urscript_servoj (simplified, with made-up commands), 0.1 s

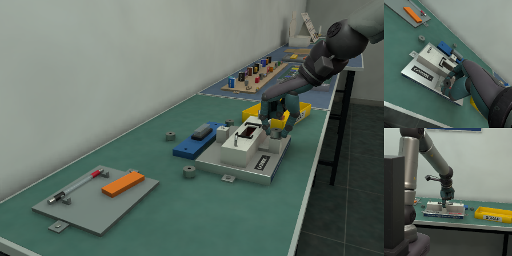R joints 6 13 -8 114 42 24 -58, 519 -43 75, 0 0 -100, 98 19 0, 10, tips 16 29 124, 15 62 126, 7 45 62, -10 42 56, -22 42 51. Torso joints 556. Camera 269 613 346, 56 -75 -36, -80 -60 0
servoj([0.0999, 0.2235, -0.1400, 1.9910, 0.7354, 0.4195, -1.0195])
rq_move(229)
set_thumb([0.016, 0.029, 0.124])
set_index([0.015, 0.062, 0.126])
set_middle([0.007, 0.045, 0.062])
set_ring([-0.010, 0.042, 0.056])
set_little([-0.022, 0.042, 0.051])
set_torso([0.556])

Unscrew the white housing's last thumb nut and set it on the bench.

servoj([0.1018, 0.2213, -0.1422, 1.9890, 0.7333, 0.4293, -1.0164])
rq_move(255)
set_thumb([0.016, 0.046, 0.119])
set_index([0.018, 0.043, 0.118])
set_ring([-0.011, 0.042, 0.056])
